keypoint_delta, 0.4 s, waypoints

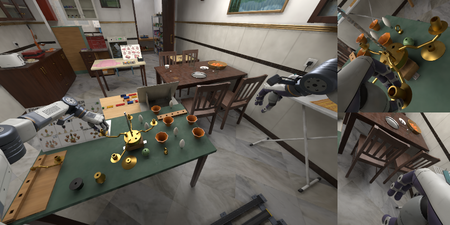R 417 302 407, 2 100 9, 17 -9 98, 34, tips 14 23 124, 24 71 126, 6 72 125, -10 40 66, -21 39 60. L -412 534 463, 6 100 1, -100 6 -2, 16, tips 14 -30 124, 24 -61 125, 6 -61 126, -10 -43 56, -22 -42 51. Base. Head 0 40. Camera 1479, 0 64 77, 100 0 0

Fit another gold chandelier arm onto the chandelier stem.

R500500500t500500500i500500500r500500499l500500500 L501501499515500500485502499t501484495i498509497m500508497r500501500l500500500 B500500500
